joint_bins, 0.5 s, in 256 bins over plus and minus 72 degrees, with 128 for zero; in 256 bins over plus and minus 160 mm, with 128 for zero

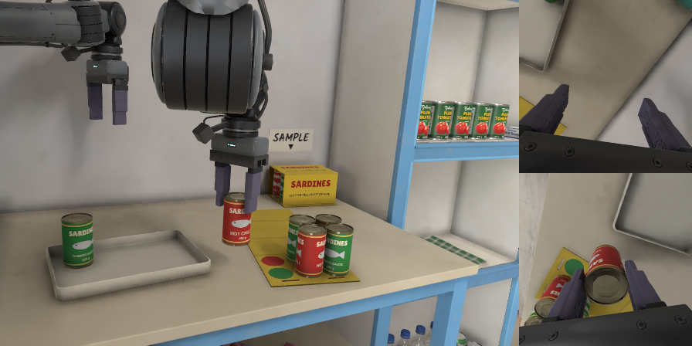R joints -8 8 -47 101 39 -90 -3, 281 -50 134, -1 0 -100, -20 98 1, 52. L joints -34 2 7 135 24 -103 -29, 228 319 251, 0 0 -100, 0 100 0, 94. Torso joints 710. Base. Camera -255 -583 361, 73 65 -22, 68 -73 6

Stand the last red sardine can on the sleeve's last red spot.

133 120 148 119 119 128 116 113 128 128 128 128 128 128 128 255 128 128 128 128
